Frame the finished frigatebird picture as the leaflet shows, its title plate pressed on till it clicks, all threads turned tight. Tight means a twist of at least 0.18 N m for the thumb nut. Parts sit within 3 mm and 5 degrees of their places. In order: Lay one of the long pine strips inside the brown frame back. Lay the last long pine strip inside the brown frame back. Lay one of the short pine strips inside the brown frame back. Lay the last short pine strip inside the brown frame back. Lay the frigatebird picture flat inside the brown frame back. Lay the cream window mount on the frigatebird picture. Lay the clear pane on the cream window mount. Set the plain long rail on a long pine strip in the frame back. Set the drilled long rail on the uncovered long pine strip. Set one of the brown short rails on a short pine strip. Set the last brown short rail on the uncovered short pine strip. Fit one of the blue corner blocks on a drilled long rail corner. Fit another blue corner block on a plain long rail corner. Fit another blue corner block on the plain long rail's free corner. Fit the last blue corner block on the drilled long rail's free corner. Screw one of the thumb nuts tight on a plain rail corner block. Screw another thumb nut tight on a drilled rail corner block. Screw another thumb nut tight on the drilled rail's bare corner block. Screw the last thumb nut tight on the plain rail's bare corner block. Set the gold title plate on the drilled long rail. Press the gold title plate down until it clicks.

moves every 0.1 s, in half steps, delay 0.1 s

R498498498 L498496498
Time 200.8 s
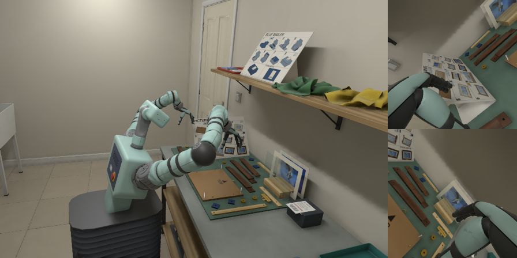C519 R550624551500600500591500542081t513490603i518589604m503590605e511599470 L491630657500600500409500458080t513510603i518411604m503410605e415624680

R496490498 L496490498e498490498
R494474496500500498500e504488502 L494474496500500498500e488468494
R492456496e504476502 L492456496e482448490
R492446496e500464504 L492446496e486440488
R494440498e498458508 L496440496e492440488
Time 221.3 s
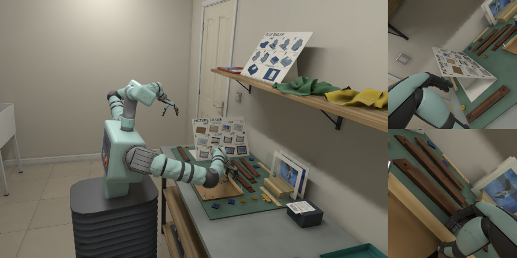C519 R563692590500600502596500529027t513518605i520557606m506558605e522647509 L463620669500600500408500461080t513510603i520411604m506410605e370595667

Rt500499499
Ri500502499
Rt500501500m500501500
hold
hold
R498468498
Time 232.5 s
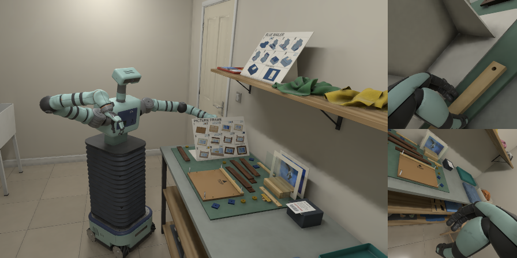C519 R402620572500600500586500450033t513517605i520562605m506562605e308591586 L549696729500600500470500595033t513484605i520438605m505438605e478633774

hold
hold
Lt500496500i500503500m500503500
Lt500494500i500505500m500505500
Lt500494500i500506500
Lt500494500i500506500m500505500
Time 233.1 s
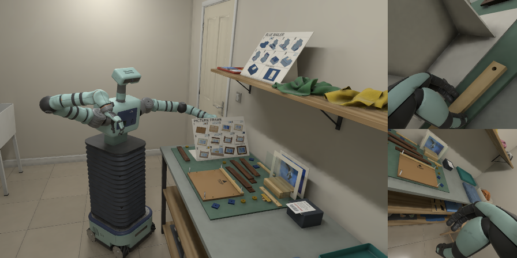C519 R402620572500600500586500450033t513517605i520562605m506562605e308591586 L549695729500600500470500595026t513481605i520442606m505442605e478633774

Lt500494500i500506500m500505500
Lt500494499i500506500m500505500
Lt500497499i500501500m500501500
Lt500491498i500503499m500502499
Lt501486496i499504498m500504498
Lt501482495i499506498m500506497
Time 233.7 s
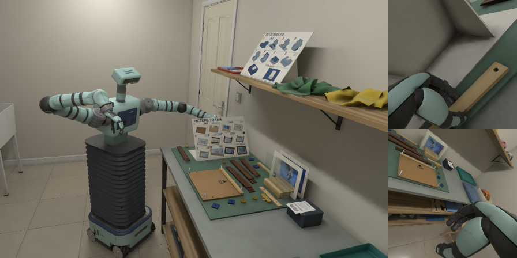C519 R402620572500600500586500450033t513517605i520562605m506562605e308591586 L549695729500600500470500595020t513478605i520446606m506445605e478633773

Li499507498
Lt501484496
Lm499506498
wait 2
L498468500
L498436500
L498408500
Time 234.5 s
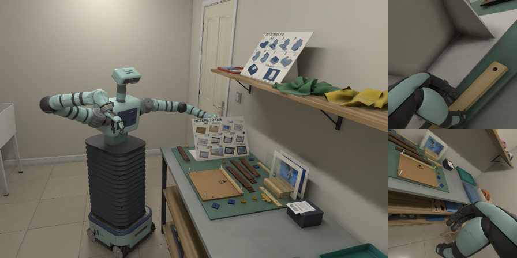C519 R402620572500600500586500450033t513517605i520562605m506562605e308591586 L550691729500600500470500596019t513477605i520445606m505445605e478630775

L492398498500498500500
L470426488500486500500
L444466473500472500500
L425488463500464500500
L413492455500462500500
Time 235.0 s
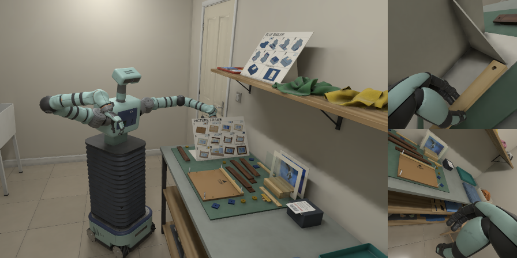C519 R402620572500600500586500450033t513517605i520562605m506562605e308591586 L542675725500600501457499590019t512477605i520445606m505445605e471616786

L409492451500462500500
L409494449498462502500
L409494449498462502500
L409494449498462500500
L411492449498462500500
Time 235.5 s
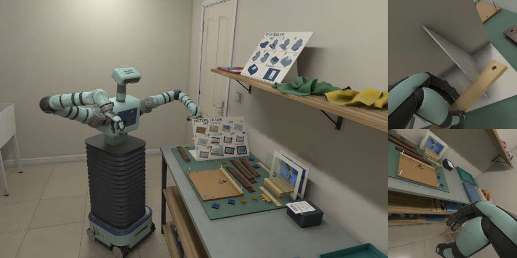C519 R402620572500600500586500450033t513517605i520562605m506562605e308591586 L517674712500600501428499569019t512477605i520445606m505445605e467609790

L413492451500462502500
L413492451500460502500
L411492449498460500500
L411492451498460500500e549516427
L411494453500460502500e553512407
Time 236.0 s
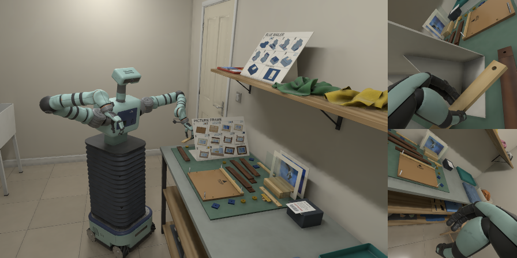C519 R402620572500600500586500450033t513517605i520562605m506562605e308591586 L493672698500600500408500539019t512477605i520445606m505445605e476613778

L413494451500462502500t502485496i499508498m500507497e552504387
L415492453500462500500
L429492461502468500500
L446494471502478500500e508452396
L470496488500486500500e499456440
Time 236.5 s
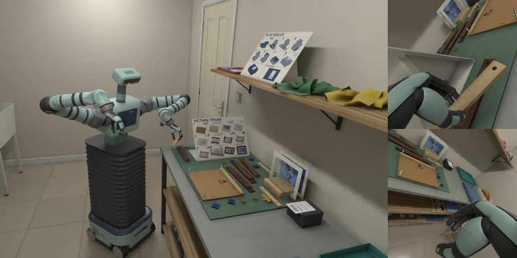C519 R402620571500600500586500450033t513517605i520562605m506562605e308591586 L472671685500600500400500508019t513477605i520445606m506445605e485608747

Le498478484
L500498504
L502498504500500502500
hold
hold
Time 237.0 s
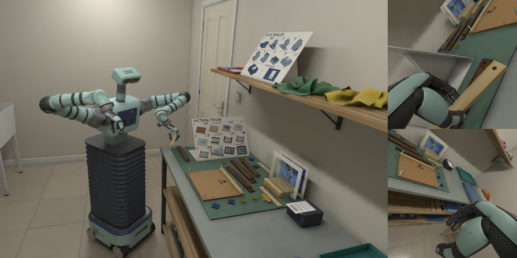C519 R402620572500600500586500450033t513517605i520562605m506562605e308591586 L470671684500600500400500504019t513477605i520445606m506445605e484605745

hold
hold
hold
L498498504
hold
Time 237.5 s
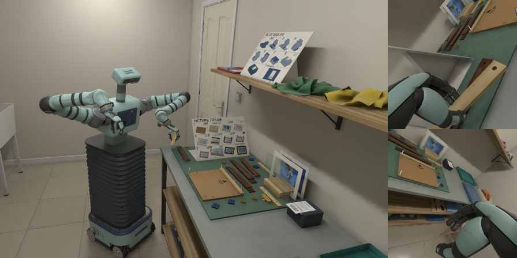C519 R401620572500600500586500450033t513517605i520562605m506562605e308591586 L470671684500600500400500504019t513477605i520445606m506445605e484605745

hold
hold
B502498500
B506492500
B512483500
B519474499
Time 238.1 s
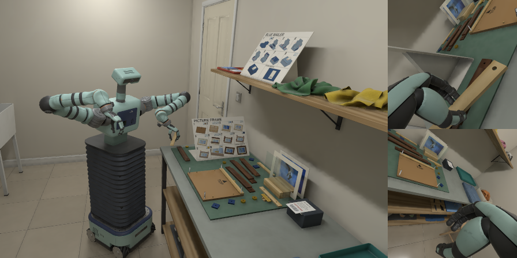C519 R402619570500600499586500450033t513517605i520562605m506562605e309591581 L470671683500600499400500504019t513477605i520445606m506445605e485605741

B525467499
B530460499
B534454499
B537451499
B539449499
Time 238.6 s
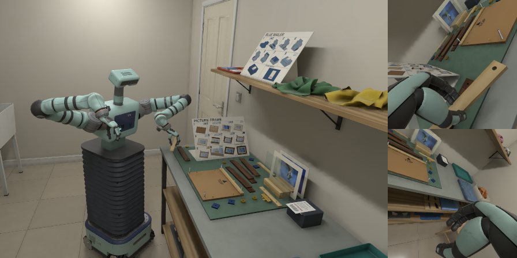C519 R404620542500600500586500449033t513517605i520562605m506562605e311591553 L472671655500600500400500504019t513477605i520445606m506445605e487605712

B540447499
B539448499
B537450499
B535454499
B530460499
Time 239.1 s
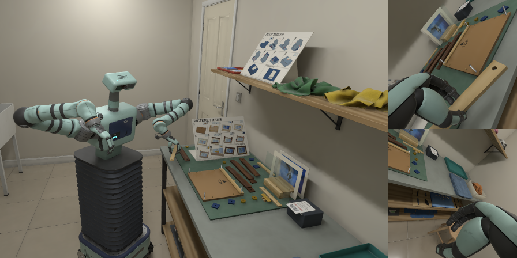C519 R406620507500600500586500449033t513517605i520562605m506562605e313590519 L475671619500600500400500504019t513477605i520445606m506445605e490605677

L500498508500500500500 B525466499
B520474500
B514482500
B507491500
hold
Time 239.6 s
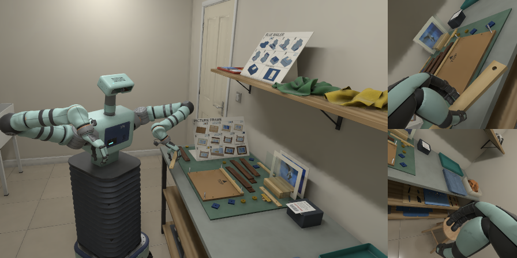C519 R407620488500600500586500449033t513517605i520562605m506562605e314590504 L476671600500600501400500504019t513477605i520445606m506445605e491605662

hold
hold
hold
hold
Lt503485496i499509497
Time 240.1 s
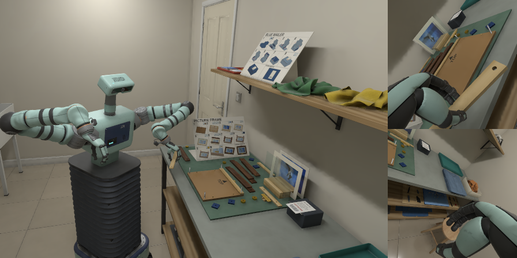C519 R407620489500600500586500449033t513517605i520562605m506562605e314591503 L476671601500600500400500504019t513477605i520445606m506445605e491605661

hold
hold
hold
L502498500
L518500482500496500500
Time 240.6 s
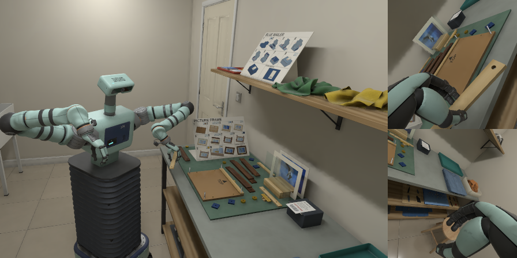C519 R407620489500600500586500449033t513517605i520562605m506562605e314591503 L476671601500600500400500504019t514477605i520446605m506445605e491605661

L537502465500490500500
L553504449500486500500
L563506439500484500500
L569508433498482498500
L569506431498482498500
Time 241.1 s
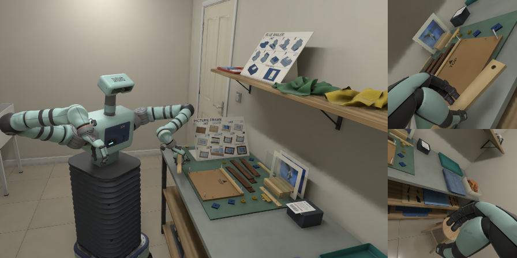C519 R407620488500600500586500449033t513517605i520562605m506562605e314591503 L489673588499600501400499493019t514477605i520446605m506445605e492609651

L569506433498482498500e497532444
L569506433498482498500t501485496
L569508433498482498500
L567506437498484498500
L555504449498486498500
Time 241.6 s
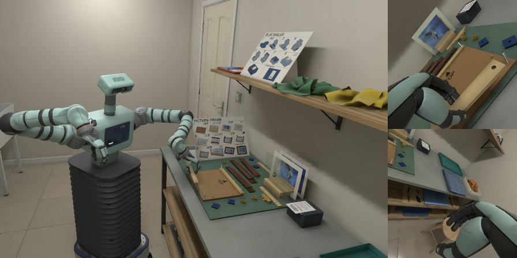C519 R407620488500600500586500449033t513517605i520562605m506562605e314590504 L508676569500600501403500476019t514477605i520446605m506445605e489616634

L539502465498490498500
L520500482
hold
hold
hold
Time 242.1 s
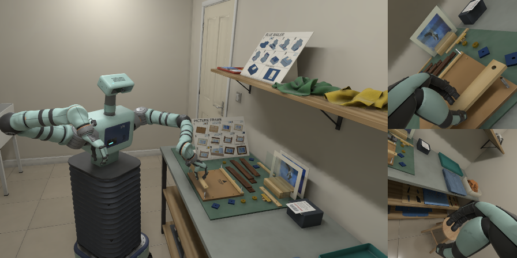C519 R407620488500600500586500449033t513517605i520562605m506562605e314590504 L516677562500600501405500470019t514477605i520446605m506445605e487619628

L498514502502498502500
L496528500506498504500
L496520500
L498506502
hold
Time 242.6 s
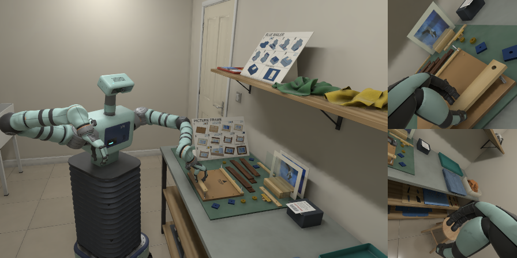C519 R407620488500600500586500449033t513517605i520562605m506562605e314590504 L515681561498600503405499469019t514477605i520446605m506445605e487621626

hold
hold
hold
L498498504
L498500504502500502500
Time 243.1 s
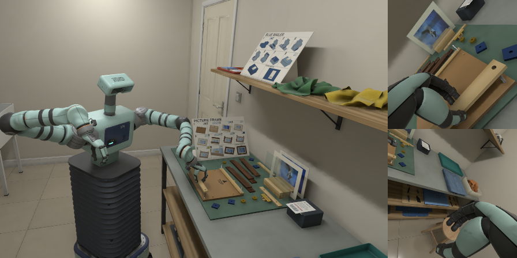C519 R407620488500600500586500449033t513517605i520562605m506562605e314590504 L515681562498600503405499469019t514477605i520446605m506445605e487621627

L500500504t500485496m500506498
L500500504500500500500
L498502504
hold
L496500502
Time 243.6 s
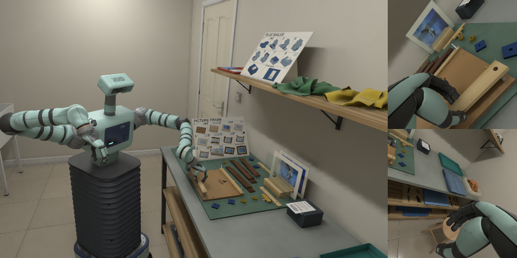C519 R407620488500600500586500449033t513517605i520562605m506562605e314590504 L515682562498600504405499469019t512477605i520446605m506445605e487622626

L494498502
L498498504
L504498504
L506498504
L506500502
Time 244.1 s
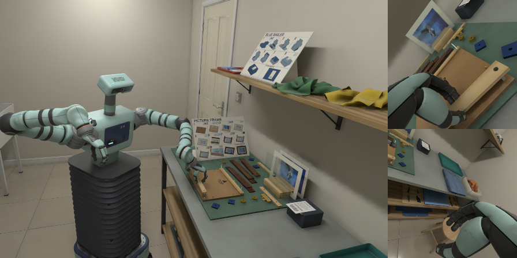C519 R407620488500600500586500449033t513517605i520562605m506562605e314590504 L515682562498600504405499469019t512477605i520446605m506445605e487622626

L502500502t503485496i498508498
L496500502
L494500502
L494500502
L496502502
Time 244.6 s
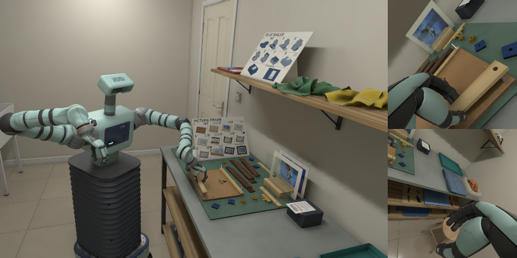C519 R407620488500600500586500449033t513517605i520562605m506562605e314590504 L515683562498600504405499469019t513477605i520446605m506445605e486622626

L500504504
hold
hold
hold
L500494502
L500488504
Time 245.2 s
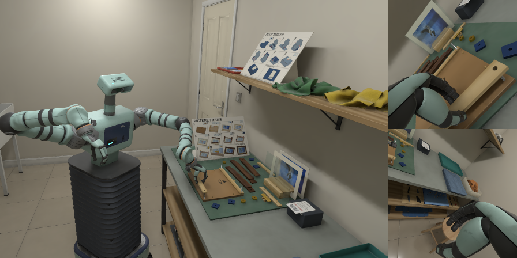C519 R407620488500600500586500449033t513517605i520562605m506562605e314590503 L515683562498600504405499469019t513477605i519446605m506445605e486622626

L498488504498496500500
L498492504498494500500
hold
L498496502500498500500
hold
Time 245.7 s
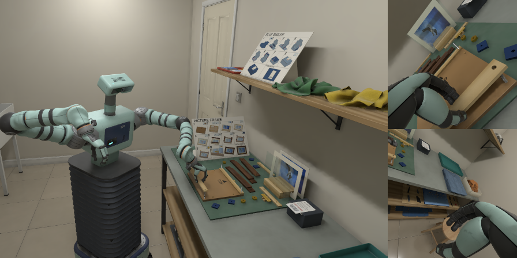C519 R407620488500600500586500449033t513517605i520562605m506562605e314590504 L515681562498600503406499467019t513477605i519446606m506445605e486621626

hold
L500498502504500502500
L500500502506500502500
L498500502506500502500
L498500502
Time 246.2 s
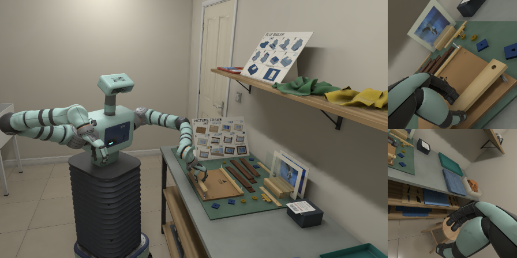C519 R407620488500600500586500449033t513517605i520562605m506562605e314590504 L515682562496600506406499466019t513477605i519446606m506445605e486622624

L500502502
L500502504
L496500504
L494498504
hold
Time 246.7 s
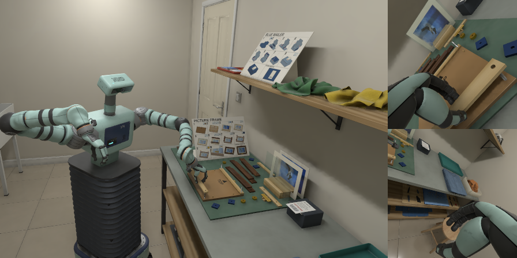C519 R407620488500600500586500449033t513517605i520562605m506562605e314590504 L515683562496600507406499466019t513477605i519446606m506445605e485622624

L502498504
L508498504
hold
L500498502
L496498500
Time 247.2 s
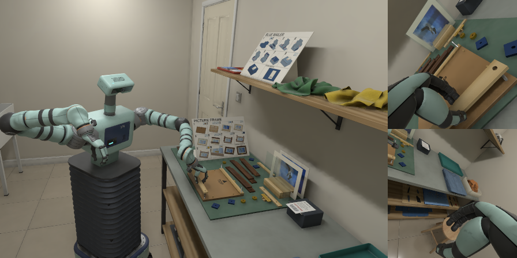C519 R407620488500600500586500449033t513517605i520562605m506562605e314590504 L516683562496600507406499466019t513477605i519446605m506445605e485622624

L494498500
L494498502
L498498504
L500500504
hold
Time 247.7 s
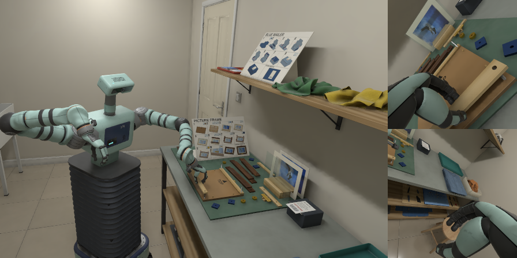C519 R407620488500600500586500449033t513517605i520562605m506562605e314590504 L515683562496600507406499466019t513477605i519446606m506445605e485623624

hold
hold
L498506504498500498500
L496516504
L498522502498500500500
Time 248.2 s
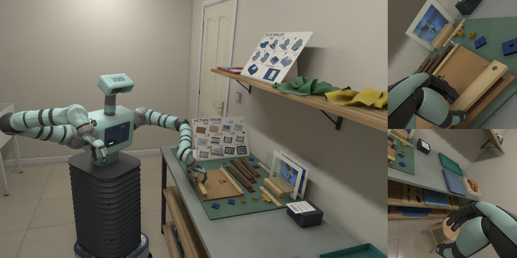C519 R407620488500600500586500449033t513517605i520562605m506562605e314590504 L515685562497600506406499466019t513477605i519446606m506445605e485624624

L498526502
L498526502
L498524502t502489497i500506498m499505498
L498514504t501496499i500502499m500502499
Lt500501500i500499500m500499500
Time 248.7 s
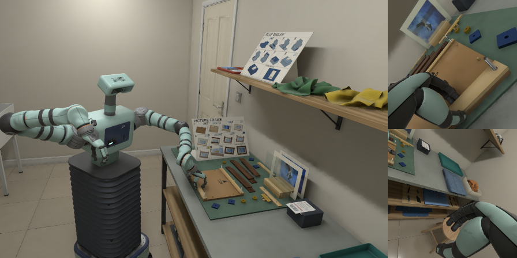C519 R407620488500600500586500449033t513517605i520562605m506562605e314590504 L515692562497600506406499466020t513477605i520445605m506445605e485628623

Lt500501500i499499500m500499500
Lt500502500i499498500m500498500
Lt500502500i500498500m500498500
Lt500506500i500494500m500495500
Lt500504500
Li500495500
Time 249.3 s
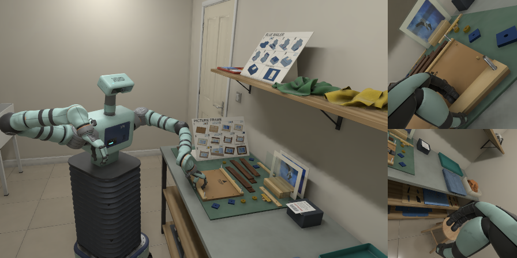C519 R407620488500600500586500449033t513517605i520562605m506562605e314590504 L515692562497600506406499466031t513483605i519440605m506439605e485628624

Li501497500m499499500
Li501499500
hold
Li500501500
Lt500499500
hold
L498494502
L498478502
L500458502
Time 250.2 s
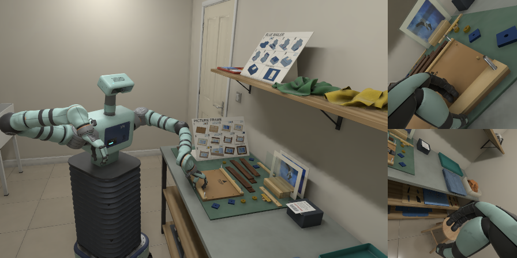C519 R407620488500600500586500449033t513517605i520562605m506562605e314590504 L515692562497600506406499466032t513483605i520438605m505438605e485627624

L500440504
L498430504
L498440502
L500456502
L500474502
